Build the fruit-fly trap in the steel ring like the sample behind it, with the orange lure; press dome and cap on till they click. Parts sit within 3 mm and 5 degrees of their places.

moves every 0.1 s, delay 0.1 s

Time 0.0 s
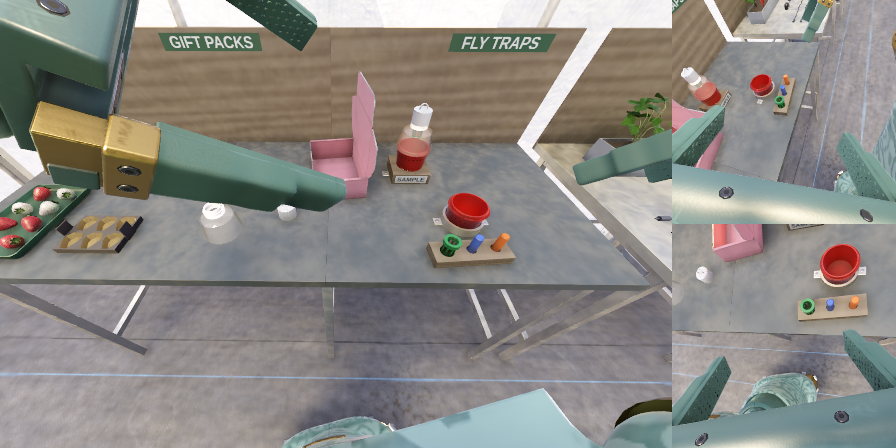C548 R567536301472583548595518526110e624512219 L491512286575556536515538409110e396527282

hold
Re504507507
Re511519517
Re513526524
Re511525526
Re509524526 L500499499
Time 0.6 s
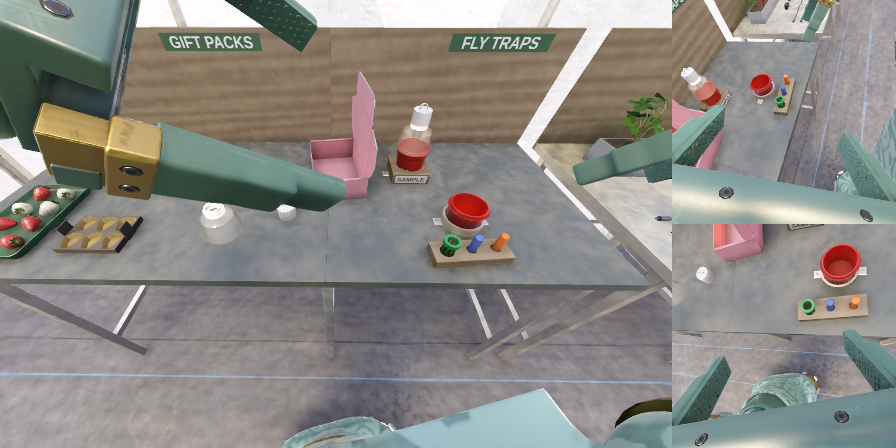C548 R567536301471583548595518526110e629521228 L491512286575556536515538409110e396527282

R500499499e507522525
Re505519522
Re503517523
Re502514519
Re501512517
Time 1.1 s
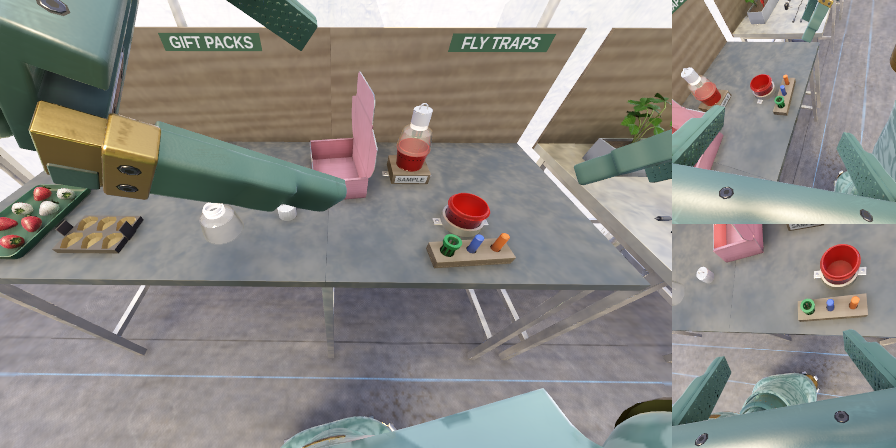C548 R567536301471583548595518526110e631532240 L491512286575556536515538409110e396527282

Re501512516
Re501510513
R500500500e500508513
Re500507512
Re500506510
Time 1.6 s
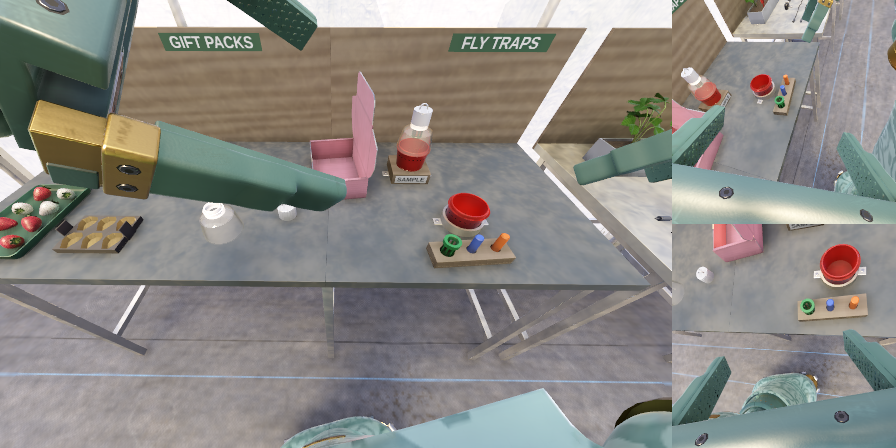C548 R567536301472583548595518526110e631536247 L491512286575556536515538409110e396527282

Re499507509 Le501500500
Re499505508
R498500501501500500466e499504508 L499501500500499500474e501501500
R492503507501499500500e498500511 L493507506499496500500e493504496
R484505515501498500500 L487513513498493499500
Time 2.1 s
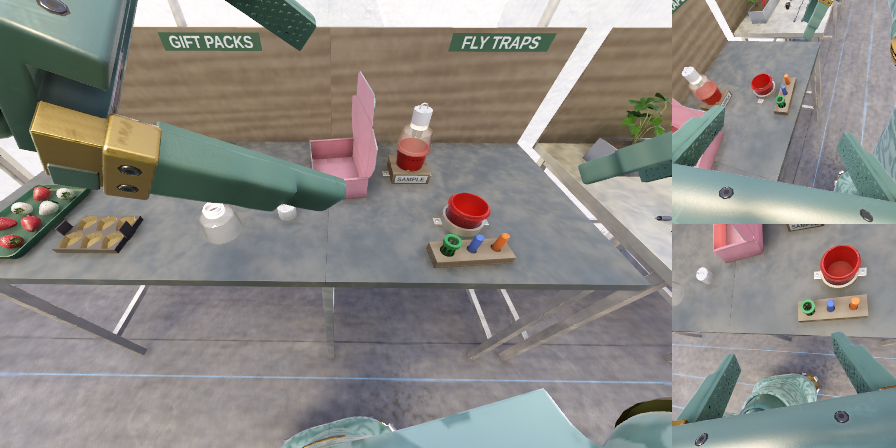C548 R565536302472583549595517526076e630539253 L489514287574556538518538409084e394528281

R475510523501498499500 L480521520496489498500
R468513528502497499500 L476526524495485498500
R464516530502497500500 L474528527495483498500
R464518528502497500500 L473528527496483498500
R463520527502497500500 L472530527495483498500
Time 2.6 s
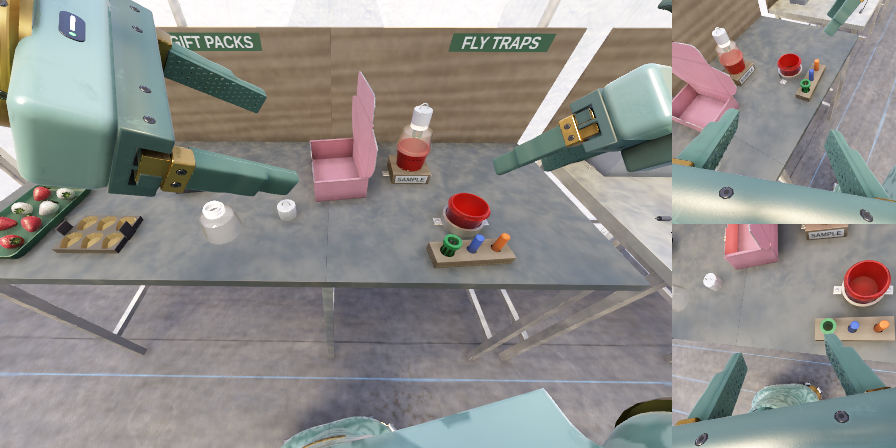C548 R548544317471582549594515531076e627529267 L477528300564557552544529415084e383539274

R462521526502498500500 L472529526495483498500
R462521526503497500500 L473529526495483498500
R462522525503496500500e478489535 L473529526495483498500
R463522524503496500500e476491534 L473529526495483499500
R462523524503496500500e473496535 L472529526495483499500
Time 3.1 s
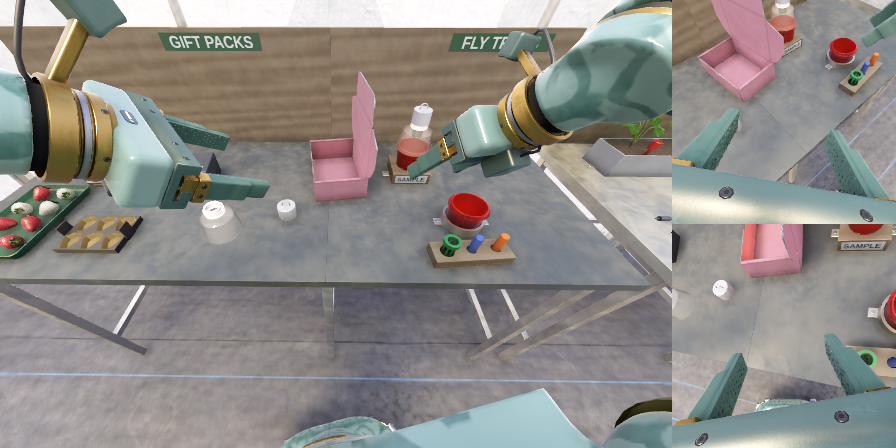C548 R528557332469581550592512537076e615522287 L461545315547561564570519431084e376549264

R462524523503495500500e470500534 L472529526496483498500
R461524522503495500500e469502532 L472529526495483498500e497517491
R461524522504496500500 L472529526495483498500e499515493
R461524522504496500500 L473530525495483498500
R461525522503496500500 L472529526495483498500
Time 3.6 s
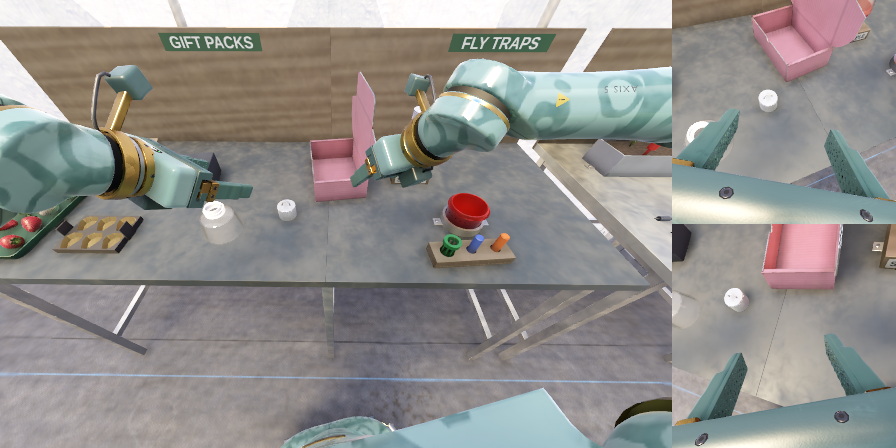C548 R507571344466578552589508545076e597523304 L445561330527566570589510456084e374557259

R461525521503496500500 L472529525495483498500
R461526521503496500500 L473529525496483498500
R462526520502496499500 L473529525496483498500e501502501
R461526520502496499500 L473529525495483498500e500495503
R461526520503496500500 L473529524495483498500e501491506
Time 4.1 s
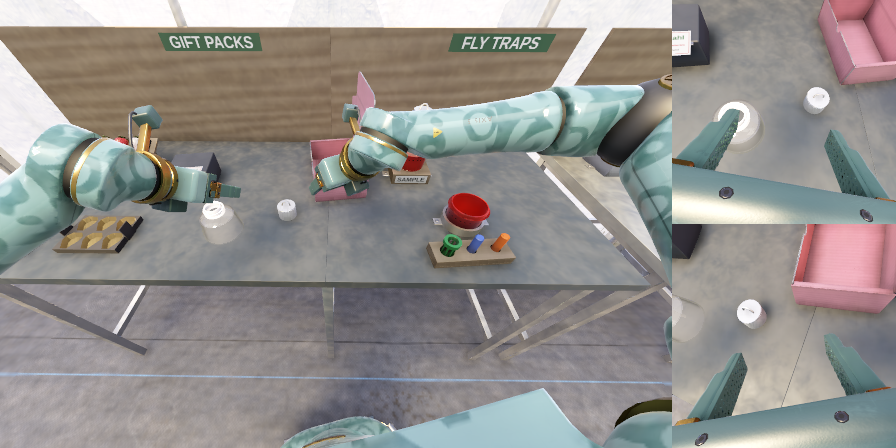C548 R486585356464577553585504552076e576531315 L430578344507572569599503486084e375559259

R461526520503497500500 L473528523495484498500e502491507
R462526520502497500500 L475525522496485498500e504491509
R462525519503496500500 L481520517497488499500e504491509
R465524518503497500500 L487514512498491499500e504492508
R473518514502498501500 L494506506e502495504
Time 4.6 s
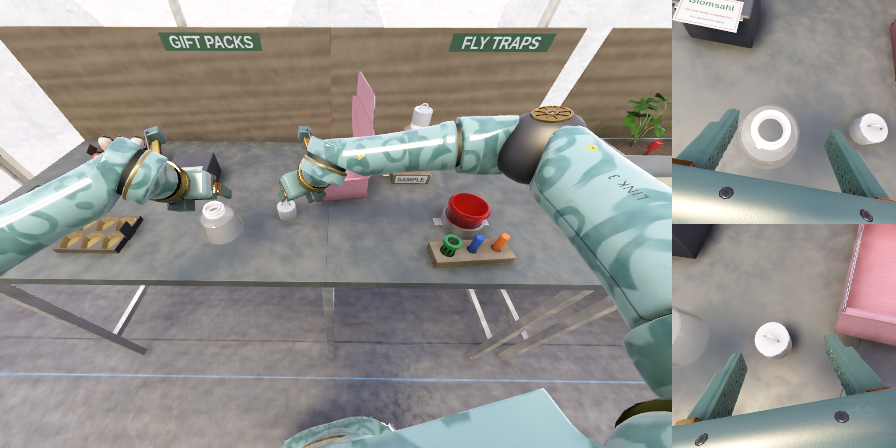C548 R467598366462575554582500557076e558539319 L418590354493577564599500510084e376556262

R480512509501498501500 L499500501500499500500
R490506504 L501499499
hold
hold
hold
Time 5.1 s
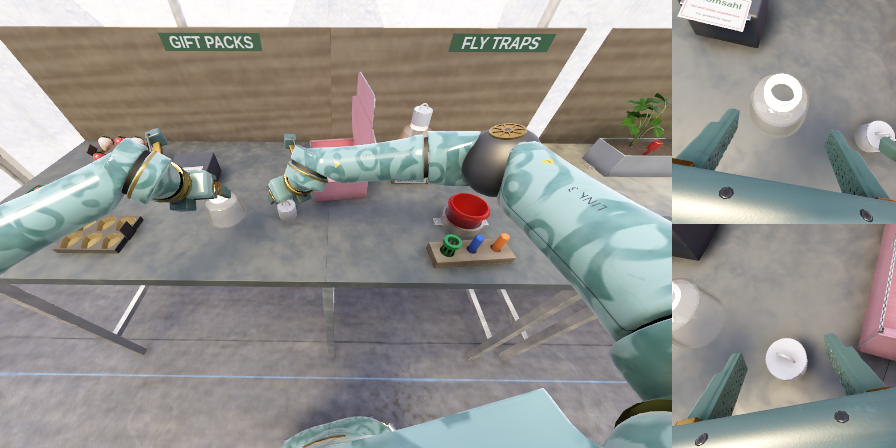C548 R460603369461575554581500559076e549544318 L417592355492577563599500513084e377555264

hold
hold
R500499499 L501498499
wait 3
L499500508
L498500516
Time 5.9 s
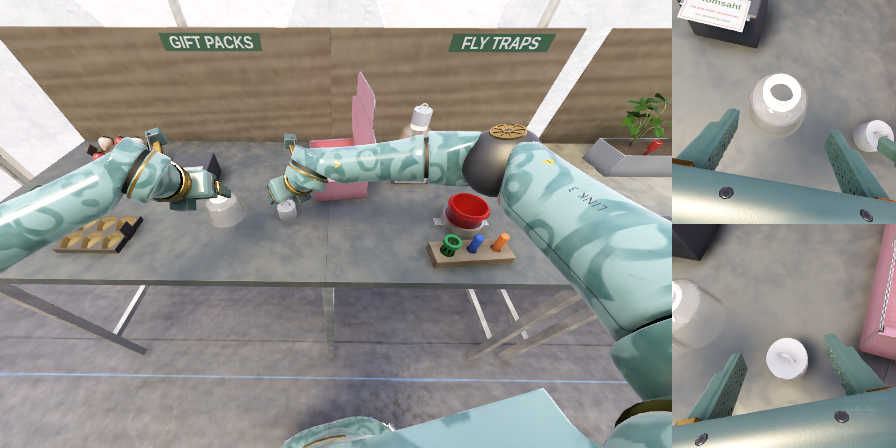C548 R460603369461574554581500559076e549544318 L417591355492577564599500512084e377554264

L497499523
L497499527e513496515
L498499523e511491514
L498499516
L499498508
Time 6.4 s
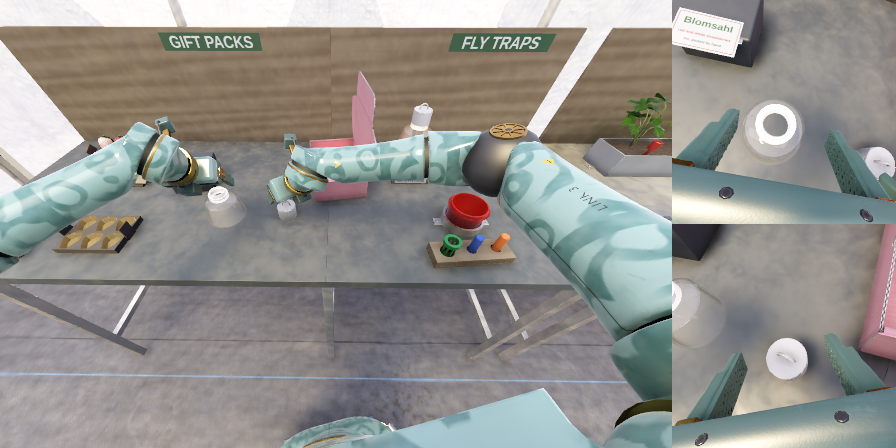C548 R460603369461574554581500559076e549544318 L416592367492577563599500512084e382553270

hold
hold
hold
L499508501500500500488
L498517503
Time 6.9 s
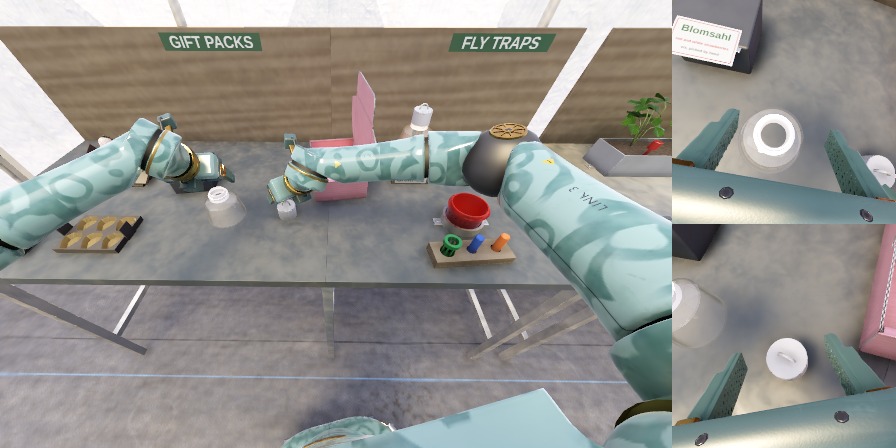C548 R460603369461574554581500559076e549544318 L415593369492577563599500512082e384553272

L497521504
L497520504
L498518502
L499514500
L500507500
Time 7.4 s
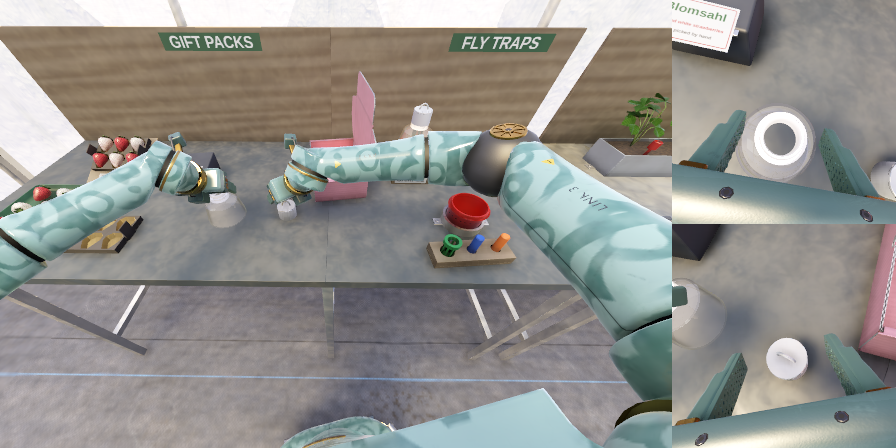C548 R460603369461574554581500559076e549544318 L414603371492577563599500512072e386558271

hold
hold
L500499499500500500471
hold
hold
hold
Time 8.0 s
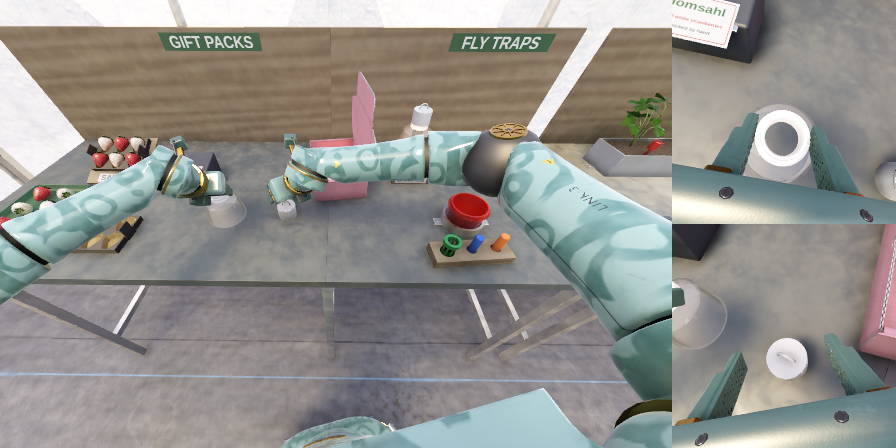C548 R460603369461574554581500559076e549544318 L414604371492577563599500512049e386559272

hold
L501499499500500500493
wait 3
R498509501500500500492 L500488500
R496520503 L501476499
R495526503 L505467498500502500500
R496527503 L509461497500503500500
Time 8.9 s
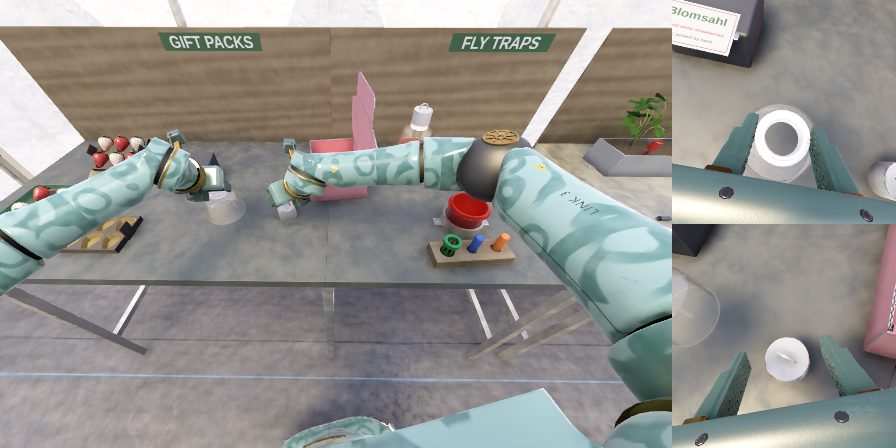C548 R459608370461575554581500559068e547547318 L414599371492577563599500512049e385556272

R497522502 L513456495500504500500
R499516501 L515453494500505500500
R500508499 L517452494500506500500
L517452495500506500500
L517452495500506500500
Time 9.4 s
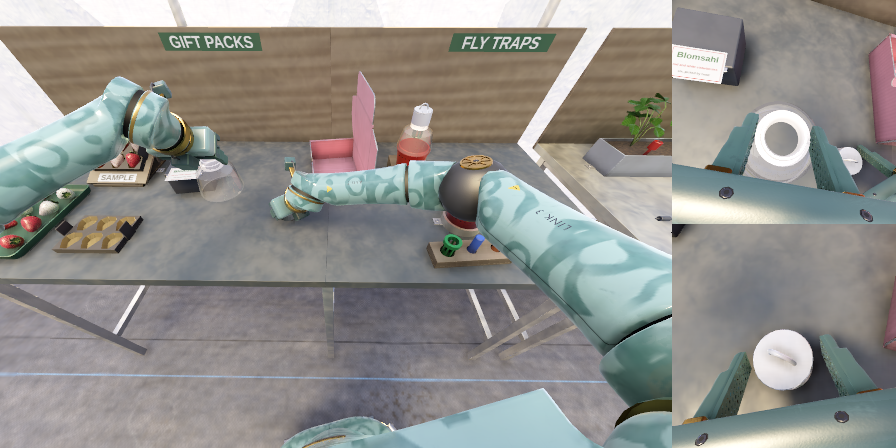C548 R457618371461575554581500559068e544555316 L423572368499577564600500502049e384541274

R501499500500500500474 L517452494500506501500
L517451494500506501500
L517451495500506500500
L517452495500506500500
L517453494500505500500
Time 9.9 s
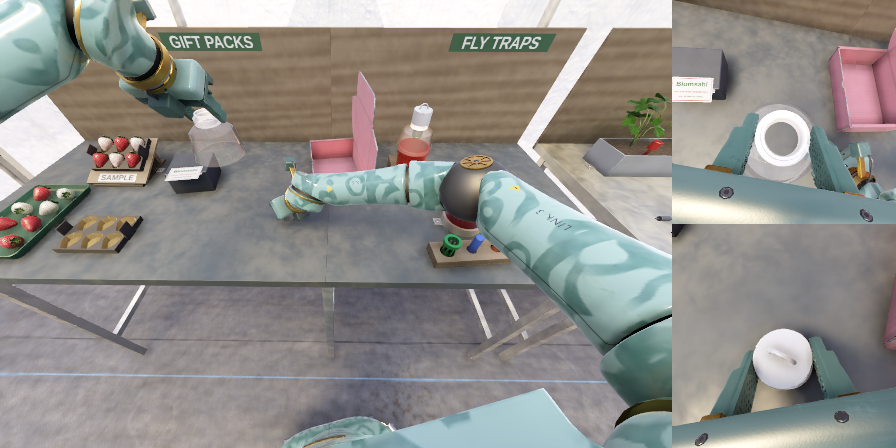C548 R458618371461575554581500559049e544555316 L431548366505577564600500492049e387529276

R500499499501500500492 L517453494500505500500
L516455495500505500500
R500500499500500500500 L512464496500504500500
L508476496501503500500
L504488498
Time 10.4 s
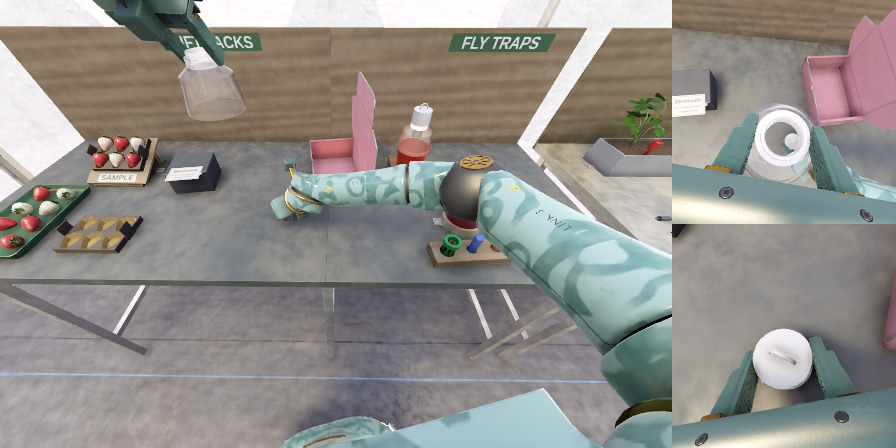C548 R457618371461574554581500559048e543555316 L440523363511577563598500482049e395513278

L501496499
hold
hold
R500488500
R502475500e505481504
R509466501500501500500
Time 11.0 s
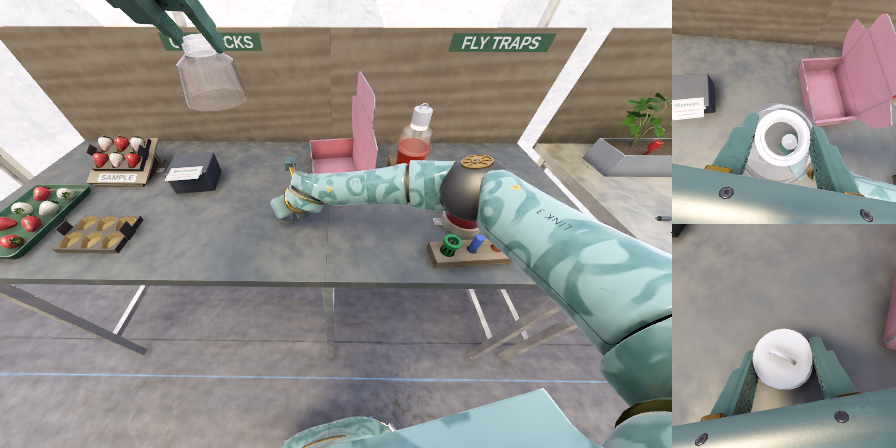C548 R457615371461574554581500559048e545551317 L441521363512577563598500481049e395513278

R517461503500502500500 L500499499
R524458505500503500500
R527455505499503500500
R527453505499503500500
R527454505500503500500
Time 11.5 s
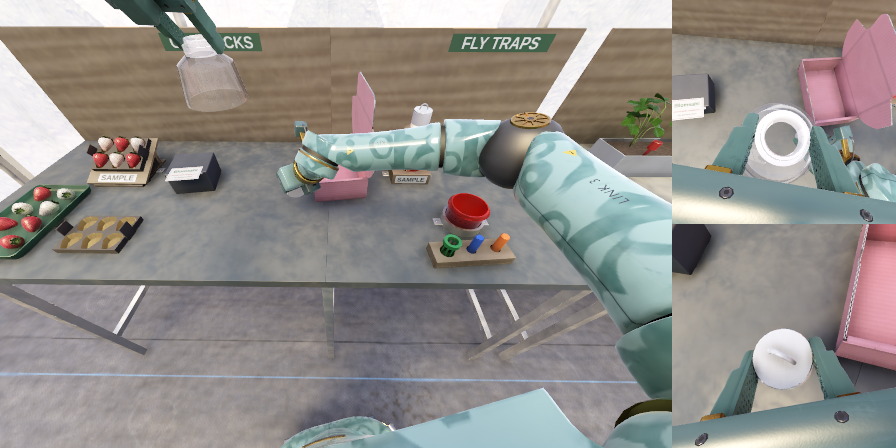C548 R467595373463574556583500555048e555539319 L441522363512577563598500481049e395513278

R528455505500503499500
R528454506500503499500
R528454506500503500500e521472493
R529454506500503500500
R530456506500504500500
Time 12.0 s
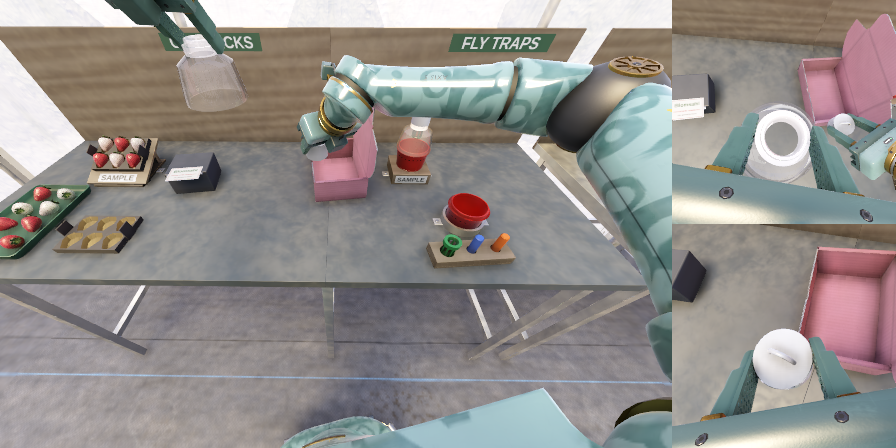C548 R482570377466574558586500551048e568524316 L441521363512577563598500481049e395513278

R531458506500504500500
R533459507500504500500
R535461507500504500500
R539465507500503500500
R539472507500502499500
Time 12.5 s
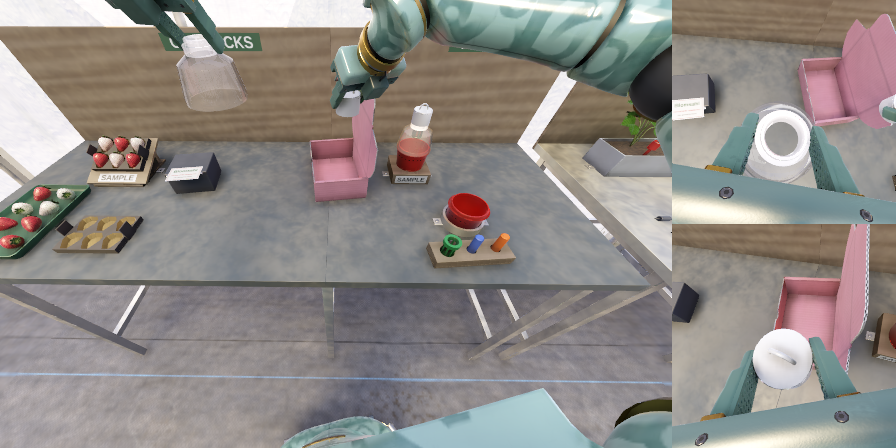C548 R500547381470574560590500544048e579514311 L441521363512577563598500481049e395513278

R533483507500502499500
R525492505500502500500
R513497503
hold
hold
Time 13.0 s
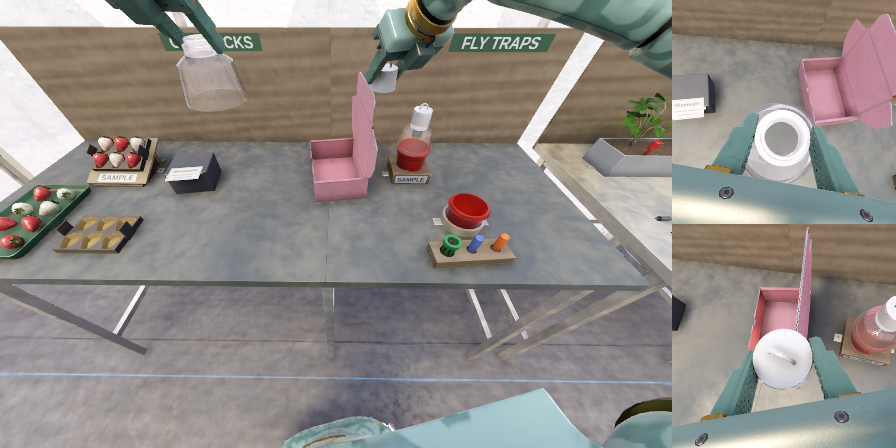C548 R516539384472574561591500542048e588512306 L441521363512577563598500481049e395513278

hold
B500500499
B500498493
B501494481
B502489467
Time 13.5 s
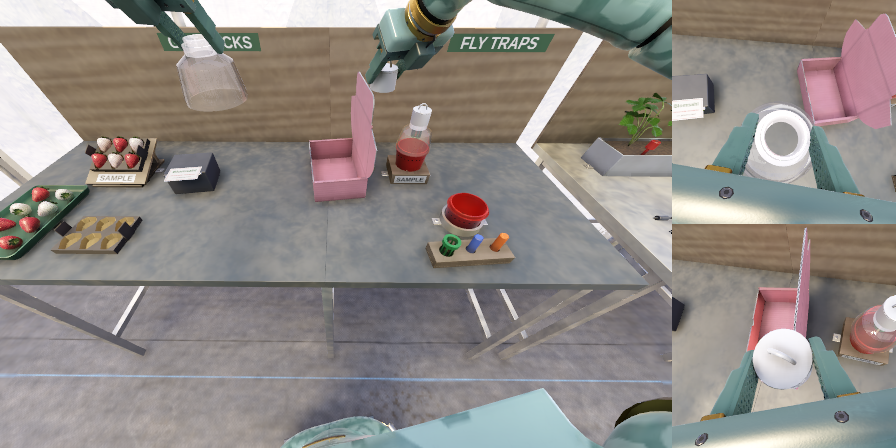C548 R516539384472574561591500541048e588512307 L441521363512577563598500481049e395513278

R504500500 B502486455
B502482444
B502480437
L501498498500500500500 B502478430
L501499499 B502477427
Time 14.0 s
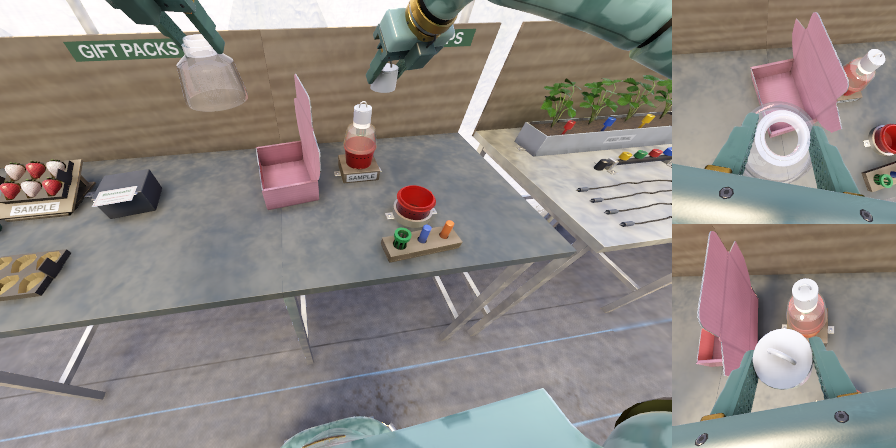C548 R516539384472574561591500541048e588512306 L441521363512577563598500481049e395513278

B502477428
B502478431
B502481437
B502483445
B502485453
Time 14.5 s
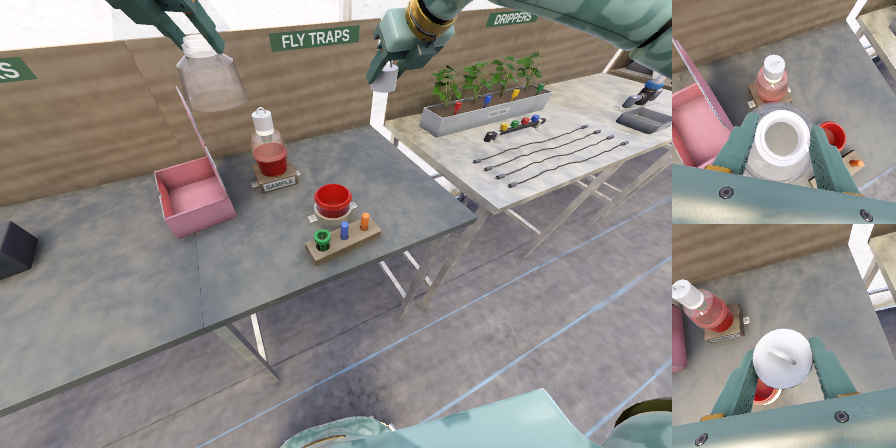C548 R516539384472574561591500542048e587512306 L441521363512577563598500481049e395513278

B501489466
B501494479
hold
hold
hold
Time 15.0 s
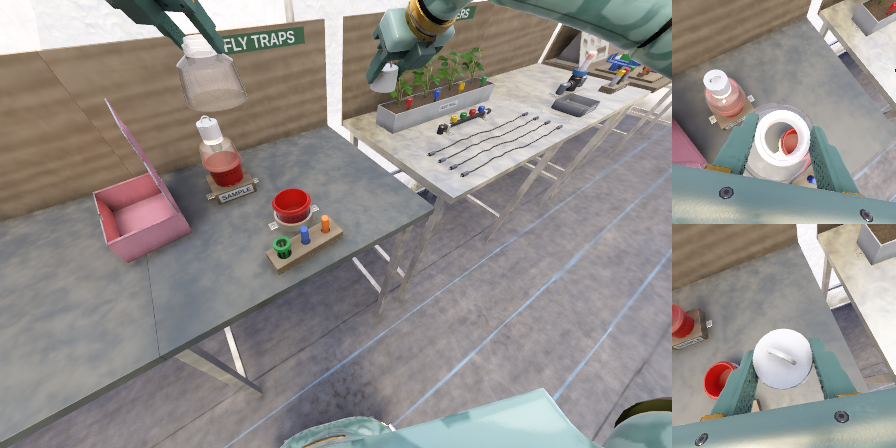C548 R516539384472574561591500542048e587512306 L441521363512577563598500481049e395513278

hold
hold
hold
hold
L503510498500500500490
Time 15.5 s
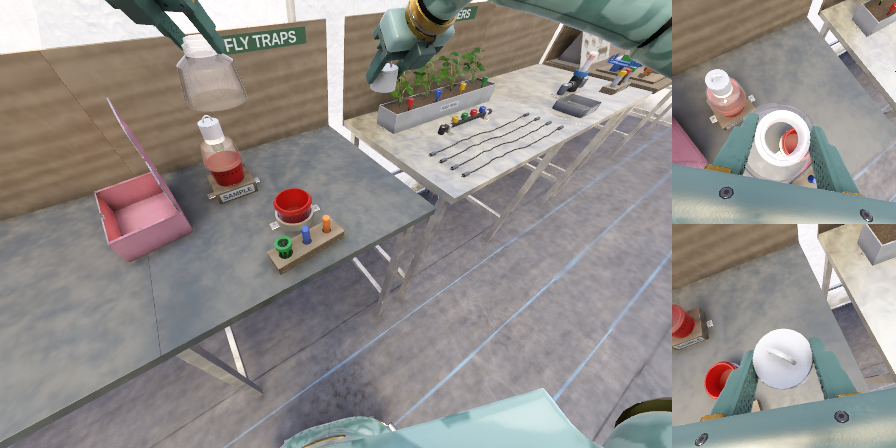C548 R516539384472574561591500541048e588512306 L441521363512577563598500481049e395513278

L507522498
L510533498
L512541498
L513545497
L514546497500501499500
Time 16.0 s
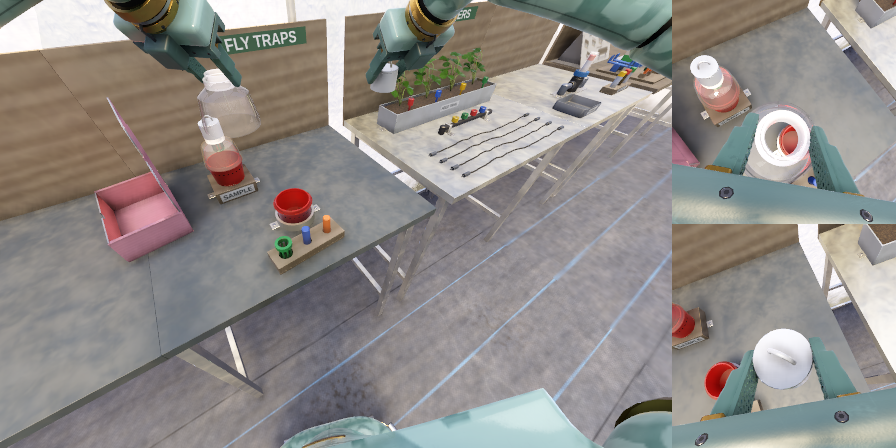C548 R516539384472574561591500541048e588512306 L445535362512577563598501481049e393521279

L514547497
L513546497
L514546496
L514546496
L514545497
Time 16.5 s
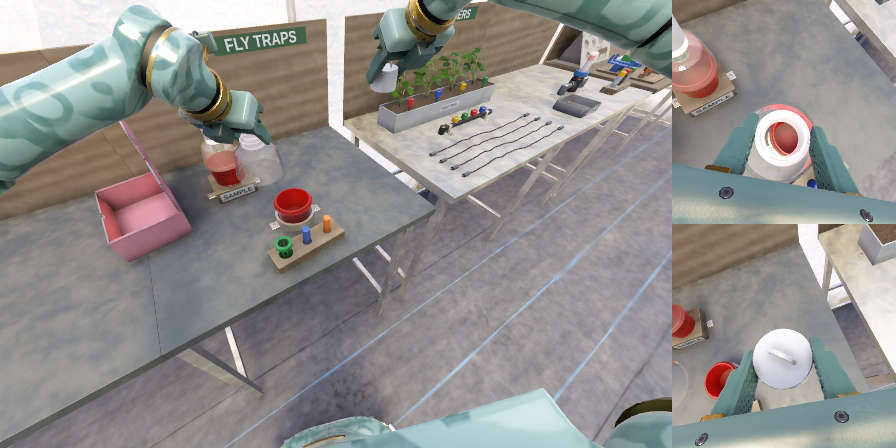C548 R516539384472574561591500541048e588512306 L452562361512577563598500481049e392536280

L513542497
L510532498
L506521498
L503511498
hold
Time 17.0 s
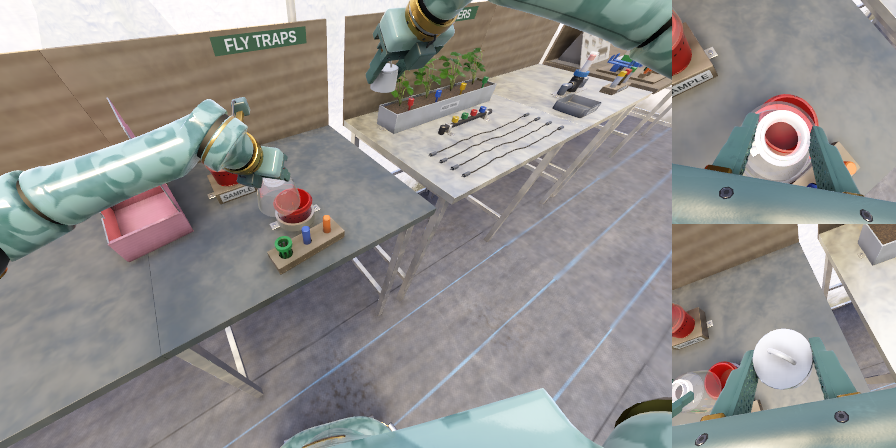C548 R516539384472574561591500541048e588512306 L458582360512577563598500481049e395547281

hold
hold
L505499508
L510500516
L512502519
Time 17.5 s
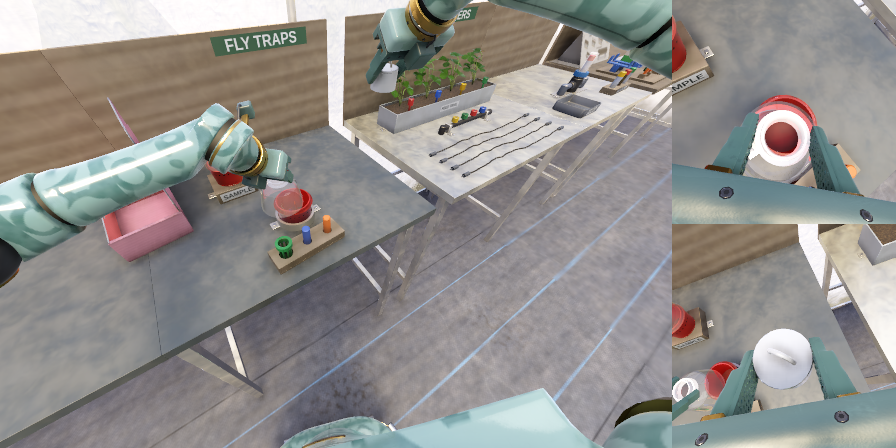C548 R516538384472574561591500541048e588512307 L460583363512577563598500481049e397548282

L512503517
L508506511
L503509504
L501510501e500501500
L500510499e499499500
